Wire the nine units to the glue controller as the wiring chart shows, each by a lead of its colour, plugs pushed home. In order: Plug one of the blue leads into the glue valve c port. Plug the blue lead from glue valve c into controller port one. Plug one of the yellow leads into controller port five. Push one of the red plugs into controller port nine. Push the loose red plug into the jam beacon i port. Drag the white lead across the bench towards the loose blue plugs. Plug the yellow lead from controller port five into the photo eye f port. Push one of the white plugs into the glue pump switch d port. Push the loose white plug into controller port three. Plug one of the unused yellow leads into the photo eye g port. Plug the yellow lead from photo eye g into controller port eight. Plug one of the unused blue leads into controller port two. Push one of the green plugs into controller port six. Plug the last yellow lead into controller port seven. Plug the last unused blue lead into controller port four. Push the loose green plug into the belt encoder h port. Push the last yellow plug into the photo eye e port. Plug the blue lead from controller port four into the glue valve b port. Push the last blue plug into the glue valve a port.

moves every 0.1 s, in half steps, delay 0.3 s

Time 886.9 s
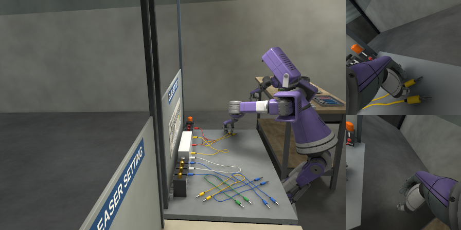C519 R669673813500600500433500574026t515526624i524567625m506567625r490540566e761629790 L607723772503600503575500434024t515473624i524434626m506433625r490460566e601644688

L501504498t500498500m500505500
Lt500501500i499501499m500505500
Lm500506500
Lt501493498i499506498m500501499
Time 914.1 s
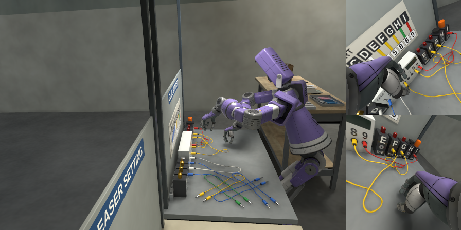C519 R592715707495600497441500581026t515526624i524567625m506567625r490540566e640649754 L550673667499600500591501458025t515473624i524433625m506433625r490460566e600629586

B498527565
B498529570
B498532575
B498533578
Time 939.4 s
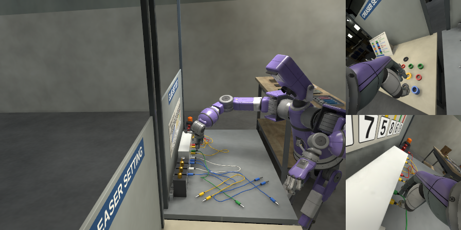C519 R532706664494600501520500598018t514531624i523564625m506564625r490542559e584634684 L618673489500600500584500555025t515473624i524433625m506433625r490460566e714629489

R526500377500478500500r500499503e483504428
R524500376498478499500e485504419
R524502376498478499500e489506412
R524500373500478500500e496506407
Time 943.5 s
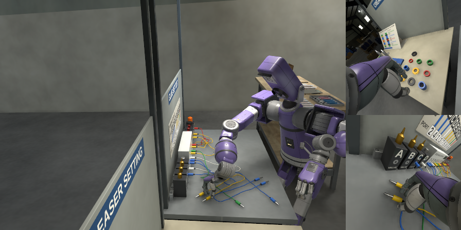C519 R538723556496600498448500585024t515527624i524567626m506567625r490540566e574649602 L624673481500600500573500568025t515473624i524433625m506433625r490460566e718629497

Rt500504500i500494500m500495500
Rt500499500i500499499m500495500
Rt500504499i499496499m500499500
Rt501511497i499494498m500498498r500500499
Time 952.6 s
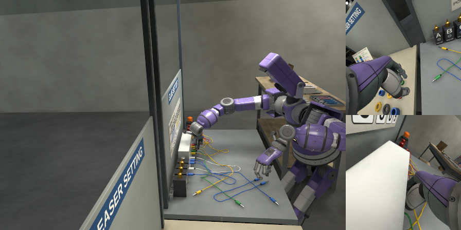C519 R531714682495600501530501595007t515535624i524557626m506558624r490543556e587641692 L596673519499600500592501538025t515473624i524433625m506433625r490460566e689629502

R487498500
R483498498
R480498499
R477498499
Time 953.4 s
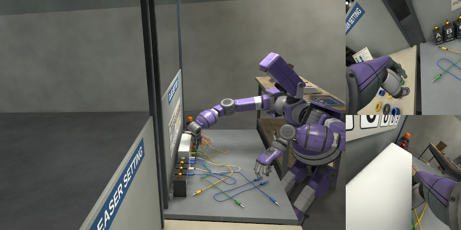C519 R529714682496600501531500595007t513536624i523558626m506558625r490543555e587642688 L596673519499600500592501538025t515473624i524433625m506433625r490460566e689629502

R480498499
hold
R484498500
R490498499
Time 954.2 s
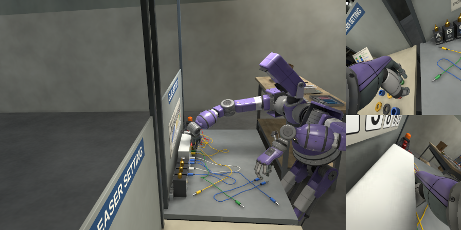C519 R528714683495600501531500595007t513536624i523558626m506559625r490543555e586643687 L596673519499600500592501538025t515473624i524433625m506433625r490460566e689629502

hold
Rt503519493i499489496m499491496 L498506511500504497500
R496496499t500503499i500498499m500498499 L495512527498510496500
R498490499t500499500i500501500m500501500 L490520552498520493500
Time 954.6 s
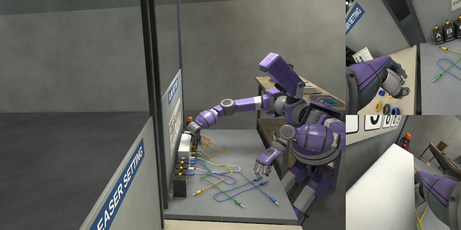C519 R528714683495600501531500595007t514536624i523558626m506559625r490543555e586642688 L596673519499600500592501538025t515473624i524433625m506433625r490460566e689629502

R504480498t500499500i499501500m501501500 L489530575499530492500
R514464499500492500500t500498500i499502500m500502500 L492538593499538492500
R526452501500482500500t500497500i500502500r500499502e508458552 L497544605497546492500
R532446506500464500500t501492500i500507499m500508500r500498506 L502548612498552493500
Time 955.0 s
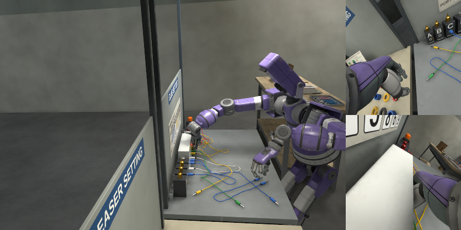C519 R528712682495600501530501595009t513535624i523560626m506560625r490543555e586642689 L594676528503600499596497528025t515473624i524433625m506433625r490460566e686628501

R535450509500446497500i501506499m500506500r500497506 L509548610501554496500e447494507
R538450511501430496500i501505500r500498506 L515548608501556498500e447498510
R541450511501420496500t501498500r500499505 L519548603504556501500e452506509
R542452512501414496500 L526550599507558501500e458516509
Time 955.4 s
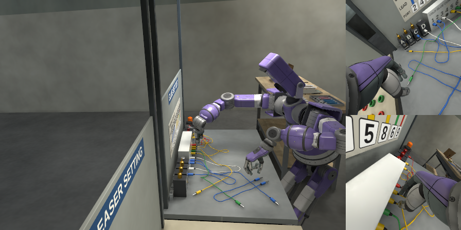C519 R533702683494600500511500599020t514530624i523564625m506565625r490541559e589634699 L594686550508600495599491493025t515473624i524433625m506433625r490460566e674627502

R541448511500414497500 L530546594509560502500e458514512
R543452511501412496500 L534550590511562502500e457516513
R542452512503414497500r500500501 L535550580514558502500
R542450512501414498500 L529550562513546500500
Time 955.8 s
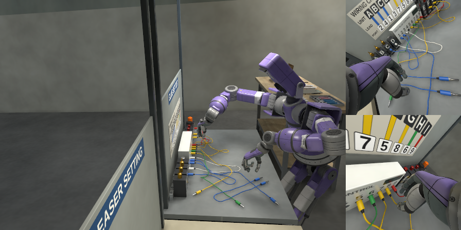C519 R542691685497600499452500587025t515527624i524568626m506567625r490540565e599625719 L599697573506600494587492451025t515473624i524433625m506433625r490460566e663628504

R542448512501414498500 L523548544510534501500
R536456510501424498500 L515544523506520500500
R530464508501436498500 L505540510503508500500
R520474507501454498500 L500528503503502500500
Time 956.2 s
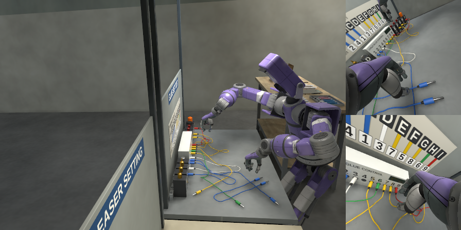C519 R551680688499600499409499540026t515527624i524568626m506567625r490540566e618625737 L606707589504600501562498421025t515473624i524433625m506433625r490460566e653632507

R512484505501472498500 L498516499
R506494502500488500500
L500502500
hold
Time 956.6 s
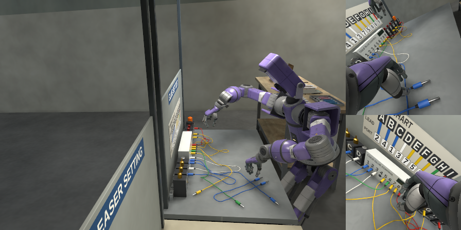C519 R557673690499600500400499499026t515527624i524568626m506567625r490540566e632629746 L607715591504600503556500417025t515473624i524433625m506433625r490460566e650637509

hold
L512516505
L521532510500502500500
L519536508
L513536506t500498500i500502500m500502500
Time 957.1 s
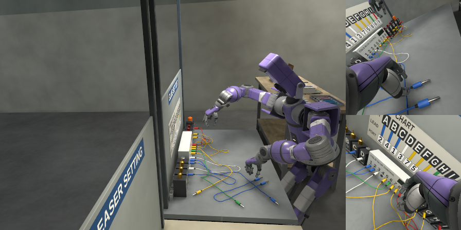C519 R558673690499600500400499496026t515527624i524568626m506567625r490540566e634630746 L607715591504600503557500418025t515473624i524433625m506433625r490460566e650637509

L506526502t500496500i500504500m500504500
L502516501
L500510500t500496500i500504500m500504500
Li500504500m500504500
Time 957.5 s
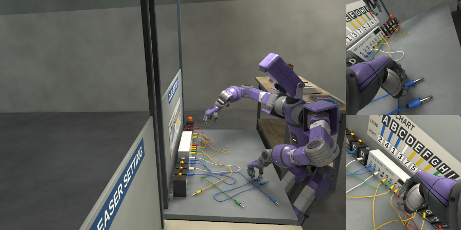C519 R558673690499600500400499496026t515527624i524568626m506567625r490540566e634630746 L611723593504600503556500417024t515473624i524433625m506433625r490460566e650643510

Lt500497500i500504500m500504500
L501502498498500499500t500497500i500504500m500504500
Lt500496500i500504500m500504500
L500502500t499500500i499500500m500499500
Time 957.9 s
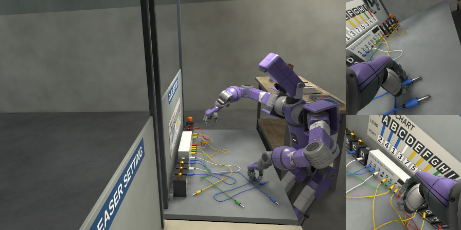C519 R558673690499600500400499496026t515527624i524568626m506567625r490540566e634630746 L611725593504600503556500417015t515468624i524438625m506439625r490460566e650645510

Lt500495498i499502499m500501499r500500499
Lt501489496i499504498m500503498r500500497
Lt501486496i499506498m500506498
Lt501488496r500500497
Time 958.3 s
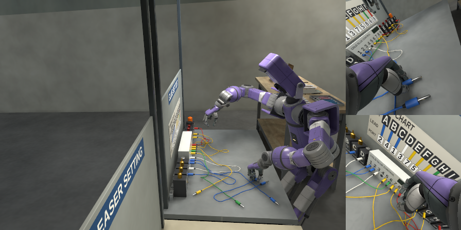C519 R558673690499600500400499496026t515527624i524568626m506567625r490540566e634630746 L611725593505600503556500417011t515467625i524441626m506441625r490460566e650644510

L500500500i499507498r500500497
L500490500
L500476500r500500497e500478497
L500452500
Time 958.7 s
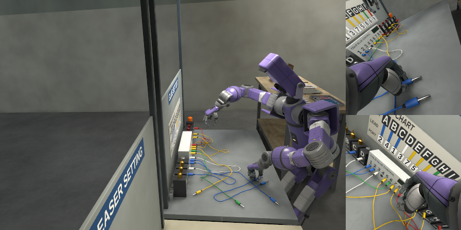C519 R558673690499600500400499496026t515527624i524568626m506567625r490540566e634630746 L611725593505600503556500417009t515465624i524441625m506441625r490460563e650644510

L497434500500498500500r500499497
R500500500 L492432501500490500500
L484440500500478500500
L473462498498460499500r500499499
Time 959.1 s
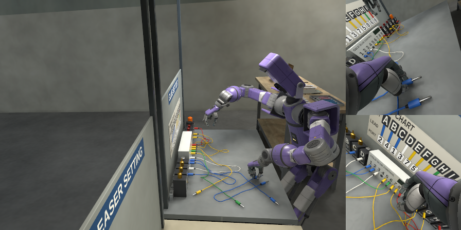C519 R558673690499600500400499496026t515527624i524568626m506567625r490540566e634629746 L611719593504600503556500417009t515465624i524441625m506441625r490460559e650640509

L460480497498442499500
L453494497498430499500e473522513
L450498497498424499500r500499499
L449500498500420500500
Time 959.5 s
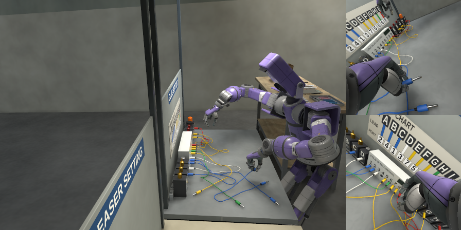C519 R558673690499600500400499496026t515527624i524568626m506567625r490540566e634629746 L607707592504600503569499428009t515465624i524441625m506441625r490459557e652637508

L450500500500420500500
L453500499499418502500e432526552
L455502501499418502500e430524561
L455502501497416500500e432526568
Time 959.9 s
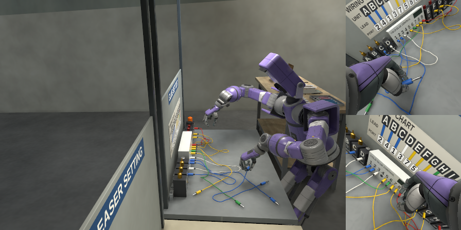C519 R558673690499600500400499496026t515527624i524568626m506567625r490540566e634629746 L597706592504600505597498476009t515465624i524441625m506441625r490457556e644643513

L456502502498416499500e436528574
L458500503497414500500e441528578
L459502505497414500500e440504580
L461502506497412500500e437472583
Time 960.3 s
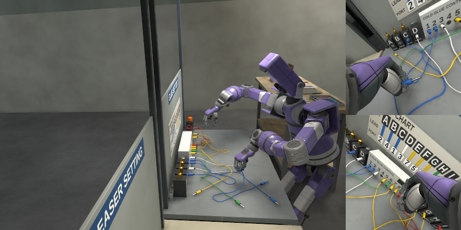C519 R558673690499600500400499496026t515527624i524568626m506567625r490540566e634629746 L587706591500600506593498536009t515465624i524441625m506441625r490457556e631648525

L461502506497412500500e443456582
L461500506497412500500e453452583
L462498504497414500500e461454582
L466498505499420502500e470462575
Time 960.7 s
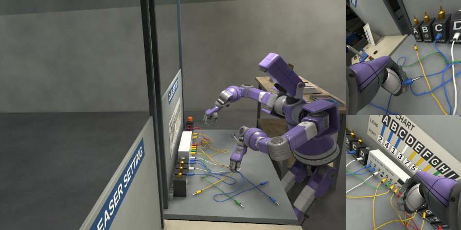C519 R558673690499600500400499496026t515527624i524568626m506567625r490540566e634630746 L578707592497600505552498585009t515465624i524441625m506441625r490457556e618649542

L472500505499432502500e479478564
L482498503497452500500t502489497m500506497e488486548
L489498501498470499500e494494529
L494500500500486500500e498500511
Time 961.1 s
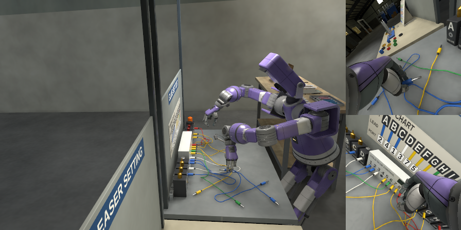C519 R558673690499600500400499496026t515527624i524568626m506567625r490540566e634629746 L570707593495600500490499600009t515465624i524441625m506441625r490457556e609640559

hold
hold
hold
B501500499
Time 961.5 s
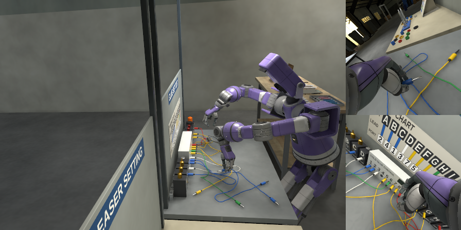C519 R558673690499600500400499496026t515527624i524568626m506567625r490540566e634630746 L567706593495600498465500594009t515465624i524441625m506442624r490457556e607638566

B504496491
B510490476
B516482458
B521476445
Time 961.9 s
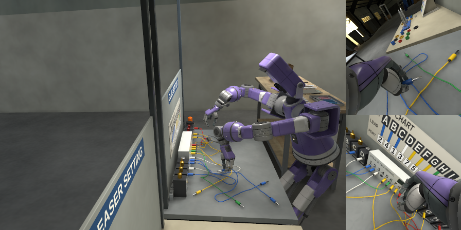C519 R558673690499600500400499497026t515527624i524568626m506567625r490540566e634629746 L566706594495600498465500594009t515465624i524441625m506442624r490457556e607638566

B524472436
L500500503 B525471434
B523473438
B520477447
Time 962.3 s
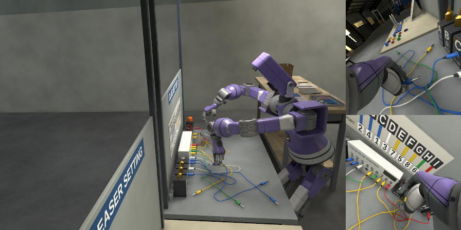C519 R558673714499600500400499510026t515527624i524568626m506567625r490540566e640629757 L554706617495600499478500598009t515465624i524441625m506442624r490457556e593638581

B515483460
B509490476
hold
hold
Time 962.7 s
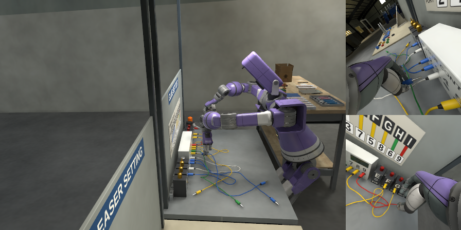C519 R563673745499600500404499527026t515527624i524568626m506567625r490540566e652630774 L542707651495600499496501600009t515465624i524442625m506442624r490457556e573638610

hold
hold
hold
hold
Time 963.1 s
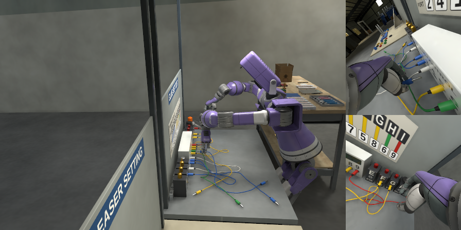C519 R565673749499600500405499530026t515527624i524568626m506567625r490540566e656630777 L541706655495600500499500600009t515465624i524442625m506442624r490457556e570638616

hold
L497506500498498499500
L493514502498498496500
L486524504
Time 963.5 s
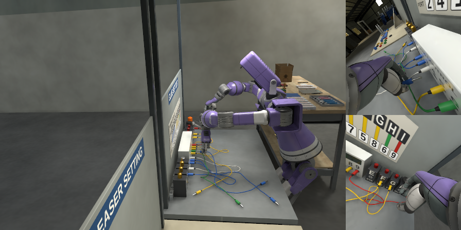C519 R565673749499600500405499530026t515527624i524568626m506567625r490540566e656629777 L541706655495600500499500600009t515465624i524442625m506442624r490457556e570638616

L477532502
L480528502500500503500
L483518501503502505500
L492508501
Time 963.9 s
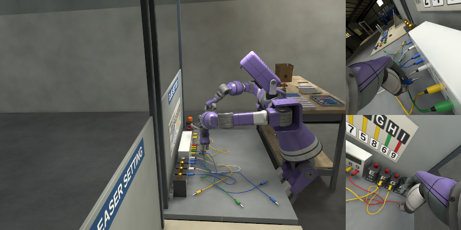C519 R565673749499600500405499530026t515527624i524568626m506567625r490540566e656629777 L539710656497600499498501600009t515465624i524442625m506442624r490457556e571640619

L497504500
hold
hold
hold
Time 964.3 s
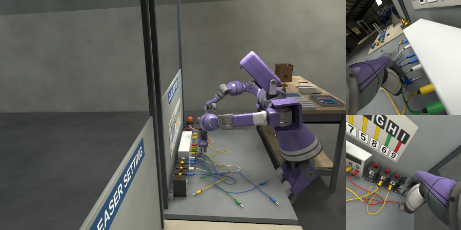C519 R565673749499600500405499530026t515527624i524568626m506567625r490540566e656629777 L536714656495600500498500600009t515466624i524442625m506442624r490457556e571643620

L497500500
L493500499
L492500501502498501500
L492498501
L490498502
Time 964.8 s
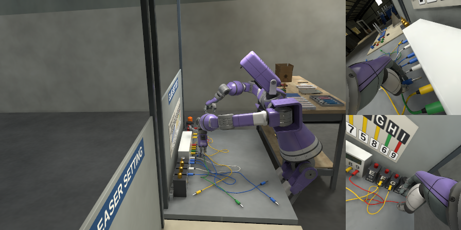C519 R565673749499600500405499530026t515527624i524568626m506567625r490540566e656629777 L535714656495600500498500600009t515466624i524442625m506442624r490457556e571643620

L487500502
L490500502e502510507
L490500502e503514505
L489500501e503512508
